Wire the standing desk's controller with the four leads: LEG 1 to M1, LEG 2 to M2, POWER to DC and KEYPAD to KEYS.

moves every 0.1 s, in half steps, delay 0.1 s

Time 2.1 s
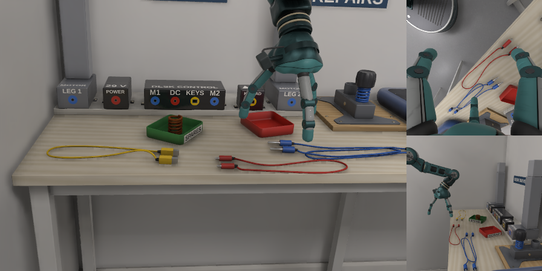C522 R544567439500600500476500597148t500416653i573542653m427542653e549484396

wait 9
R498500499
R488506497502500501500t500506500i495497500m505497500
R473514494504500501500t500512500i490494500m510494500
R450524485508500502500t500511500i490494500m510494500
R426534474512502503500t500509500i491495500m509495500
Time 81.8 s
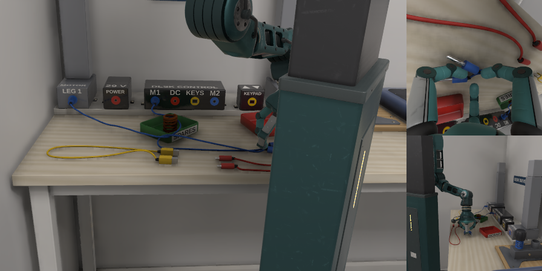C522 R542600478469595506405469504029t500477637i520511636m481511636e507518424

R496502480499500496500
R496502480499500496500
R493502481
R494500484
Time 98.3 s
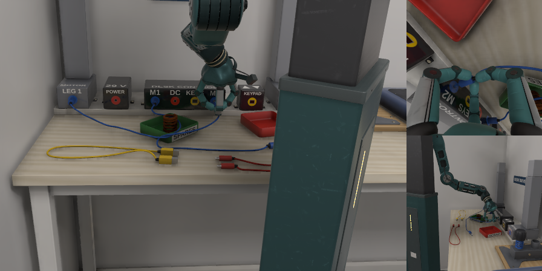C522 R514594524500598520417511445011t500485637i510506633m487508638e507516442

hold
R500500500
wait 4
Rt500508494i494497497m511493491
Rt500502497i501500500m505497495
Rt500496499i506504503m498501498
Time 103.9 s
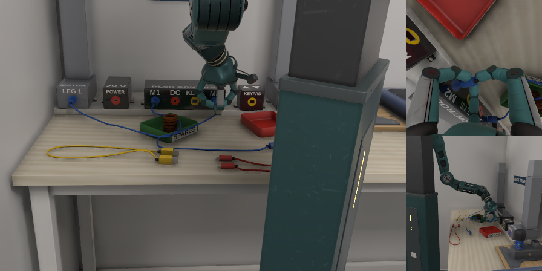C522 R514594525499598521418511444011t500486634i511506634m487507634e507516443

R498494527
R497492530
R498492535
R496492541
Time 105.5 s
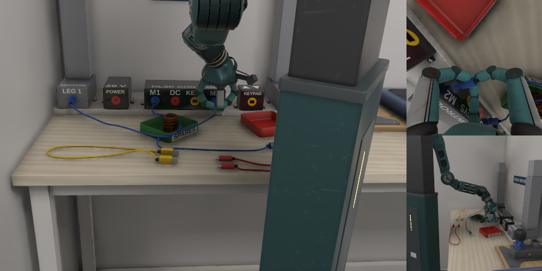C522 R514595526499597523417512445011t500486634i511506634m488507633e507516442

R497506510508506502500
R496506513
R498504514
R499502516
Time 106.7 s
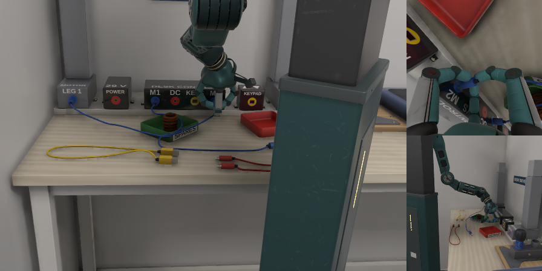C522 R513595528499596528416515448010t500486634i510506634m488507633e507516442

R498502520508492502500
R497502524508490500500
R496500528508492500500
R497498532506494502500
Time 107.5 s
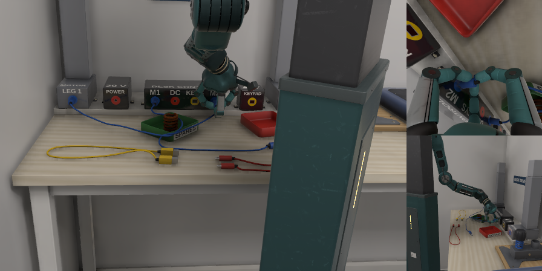C522 R514596529497594535420518443009t500486633i509505632m488507632e507516441

R494496550
R500506508498500499500
hold
R501508511
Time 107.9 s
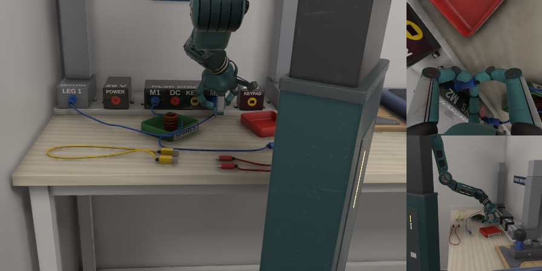C522 R513596528497593536419519444009t500486633i509505632m488507632e507517440

Ri483490486
Rt500516488i482490486m521488481
hold
hold
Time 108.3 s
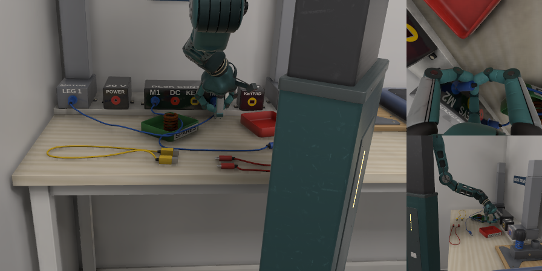C522 R513597528497594534419518444002t500489633i506504630m492505633e507517440

R500496513t500511492i488493492m516491488
R501496511t500503499i498499501m505497498
Rt500490503i511507506m491505503
Rt500487504i515508507m488507503
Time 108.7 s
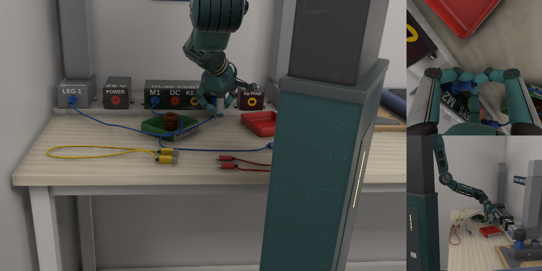C522 R513597528498594534420518443004t500488634i507504631m491505634e507517440

Rt500487503i515509507m487508502
Rt500494500i513507506
Rt500499499i511506505m498501500
Rt500502499i510506506
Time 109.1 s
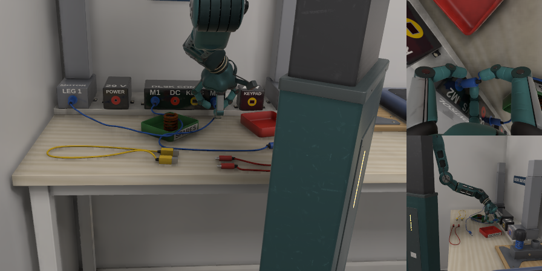C522 R513596530497594535420518444031t500475637i519511634m478513637e507516441

Rm502499500
Ri507504506
hold
Ri506503506
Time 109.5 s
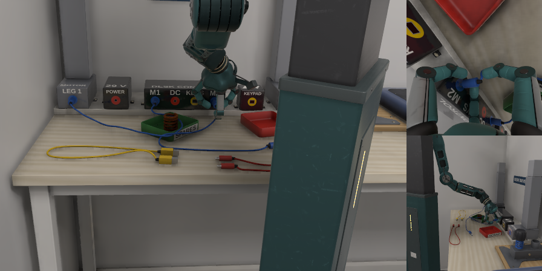C522 R513595530497594534420518443031t500477637i522513635m480512637e507516441

R503506497t500502500i503502504m503498500
R504502493494502500500i498499502
R504498487485504500500t500502500i496498501m502499500
R502494486483504501500t500501499i498499499m502499498
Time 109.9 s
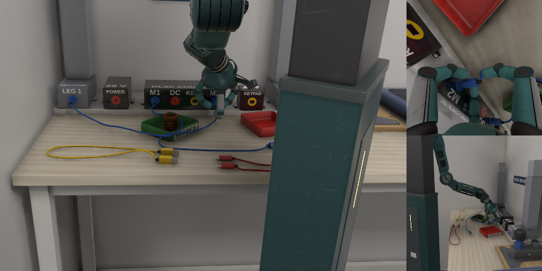C522 R514595528498596530419515444027t500479636i520511637m482510637e507516441

R499492489485502502500t500505497i494496495m507496495
R498494493490500499500t500500499i498499499m502499499
R499498496496500499500t500503499i494497498m505497498
Rt500498502i501501503m497502502
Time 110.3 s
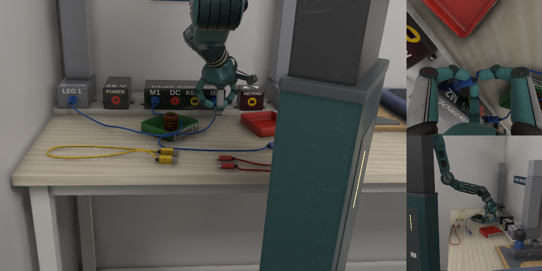C522 R513594527498597522418511444020t500481635i516509634m485509635e507516442

hold
Rm496502502
Rm498501501
R499498502t500505500i496498500m504498500
R497496503
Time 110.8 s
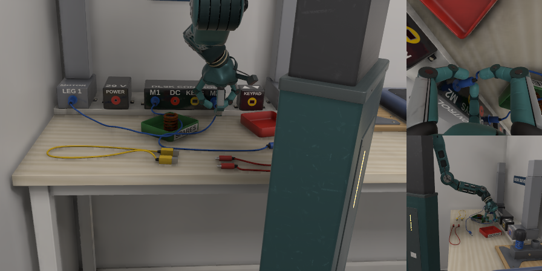C522 R514594526498597522418511444024t500480636i517510637m482510637e507516442

R497494503m505497500
Rt500502499i497498498m503498498
Rt500505497i493496495m507496495
Rt500508495i489494492m511494492
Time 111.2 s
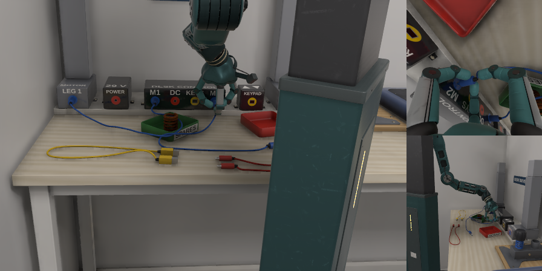C522 R513593527498597522418511444017t500484637i514508637m485509637e507516442

Rm511494492
hold
Ri492495494m510495494
R499496504500502500500t500512492i486492489m516491488
R500496508t500519486i478487479m524486478
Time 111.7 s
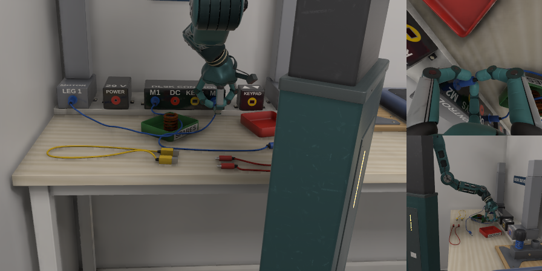C522 R513594527498597522418511444013t500485636i512507636m486508636e507516443

R499496512t500521483i475486474m527485473
R499494516t500521483
R498492522i476486475
R498492527
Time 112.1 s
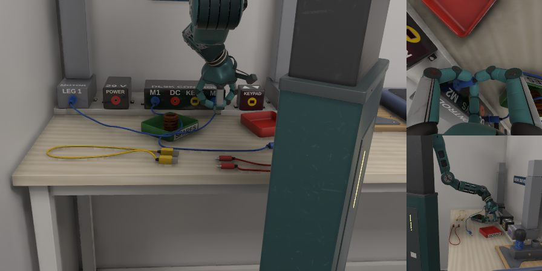C522 R513594527498598522418511444011t500487635i510506635m487508635e507516444

R497492530
R496490534
R497490539
R496488543
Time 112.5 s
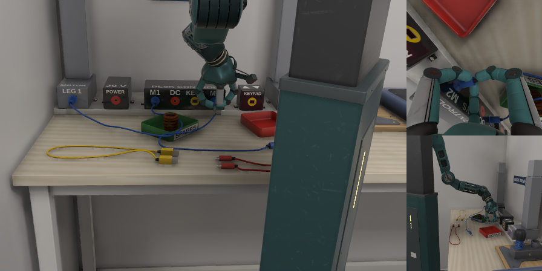C522 R513594527499598521418511444011t500487635i511506635m487508635e507516445

R495488544
R496488541
R497486539
R496486543
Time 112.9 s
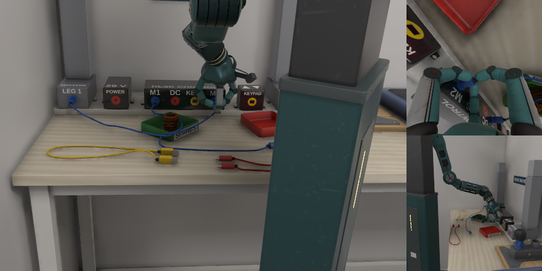C522 R513594529498598521418511444011t500487635i511506635m487508635e507515447

R495484546
R495484551
R495484553
R500506508498500499500
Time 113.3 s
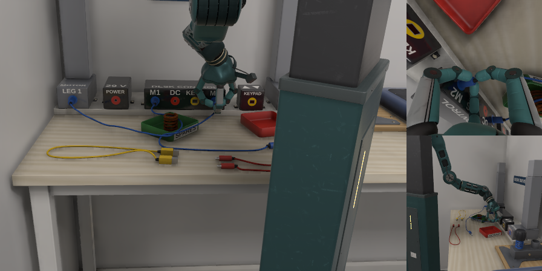C522 R513594530498598522419511443011t500487635i511506635m487508635e507515448

hold
R500504508
hold
hold
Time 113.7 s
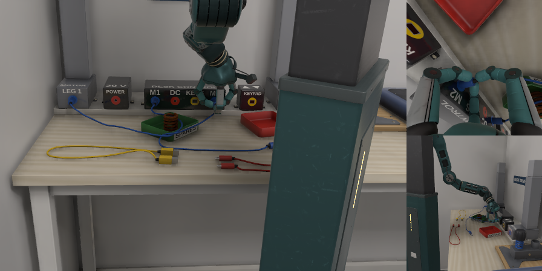C522 R513595529498598522419511443010t500487635i510506634m487508634e507515446

hold
R499502502
R501502498t500520485i477487476m526485476
R501502496t500514490i483490484m520488484
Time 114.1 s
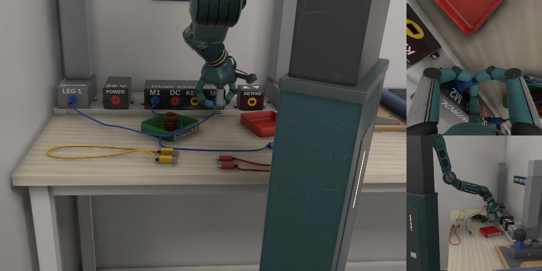C522 R513594529498598522419511443010t500487635i510506634m487508634e507515446

Rt500502498i496498496m507496496
Rt500494501i507504501m497502501
Rt500493501i508505501m495503501
Rt500494501i508505501m495503501
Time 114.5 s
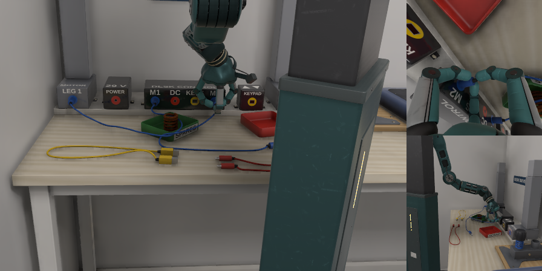C522 R513594529498598521419511443017t500483635i513508635m485509635e507515446

Rm496502501
Rt500499500i501501501
Rt500501500
hold
Rm499500501
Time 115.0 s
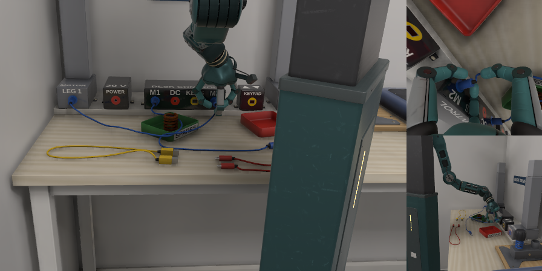C522 R514595529498598521419511443027t500479636i519511637m481511637e507515446

hold
Rm500500501
R500496500t500498500i501501500m499501500
R502480494500502500500
R506464485499506502500
R522464467496522505500
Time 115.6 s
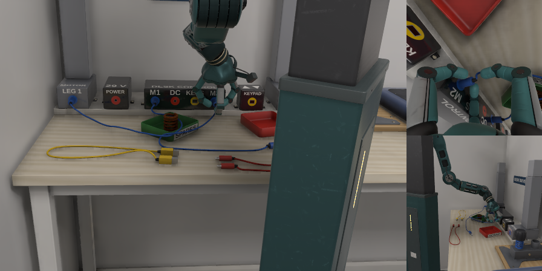C522 R514592528498598521418511444029t500478636i519511637m480512637e507516443

R538472449491544508500m501500499
R552482430489562509500
R562492416486572511500
R568498410487578509500
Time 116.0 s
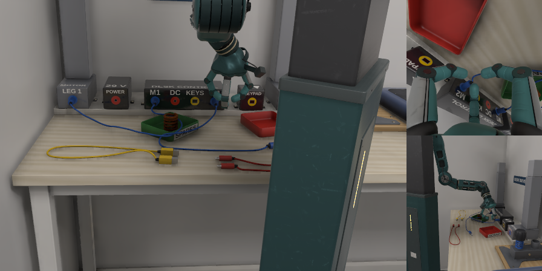C522 R523586515499599516403502477029t500477636i520511637m480512636e509517437

R570500406485580508500
R570504406486580506500
R566510411487578502500
R556516425487568500500
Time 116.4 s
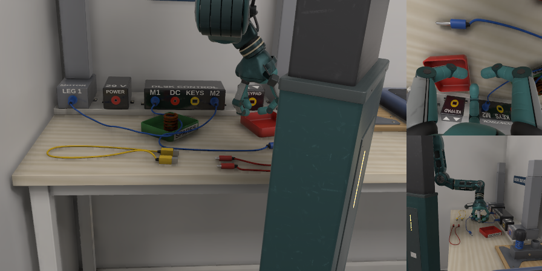C522 R538587495499600507407497535029t500477636i520511637m480511636e510517433

R545518440489554501500
R531516459494538500500
R520514475496524499500
R510508488496512499500
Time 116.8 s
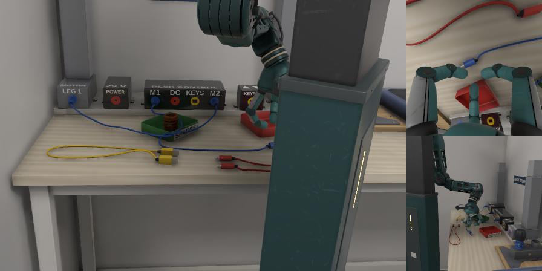C522 R547590483499600501426499567029t500477636i520511637m480511636e512517434

hold
hold
hold
R492520498
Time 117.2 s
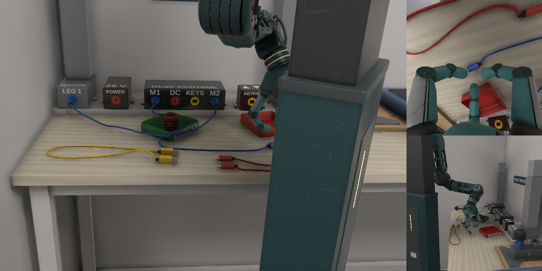C522 R548591482500600500428500569029t500477636i520511637m480511636e512517435

R484540497500502500500
R484546497501504498500
R490544499
R496534501
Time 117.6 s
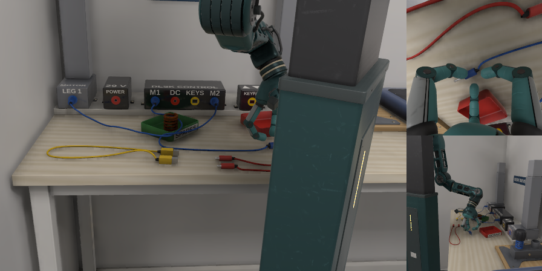C522 R545599481501600500429501570029t500477636i520511637m480511636e512517436

R500522500
R500510500
hold
Rt500505500i496498500m504498500
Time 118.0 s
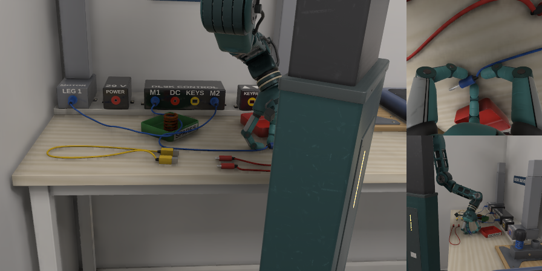C522 R545603482501600500429500570029t500478636i519511636m480511636e513517438

hold
hold
Rt500503501i496498501m504498501
Rt500500501i499499501m501499501
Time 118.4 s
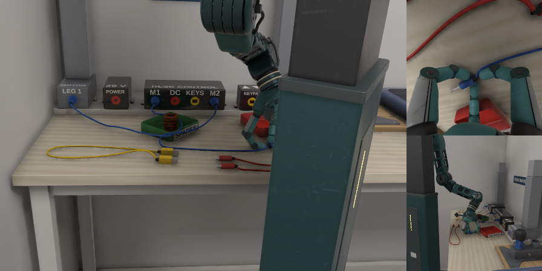C522 R545603482501600500429500570020t500482636i516509636m484509636e513517438

Rt500501499i497498498m504498498
Rt500505497i492496495m508495495
Rt500508495i490494493m511494493
hold
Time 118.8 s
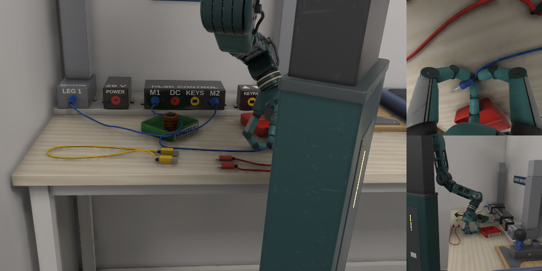C522 R545603482501600500429500570015t500483635i512507635m486508635e513517438

hold
R500480500t500505497i495497497m507496496
R501460502500498500500t500505498m506496497
R507444511500486500500
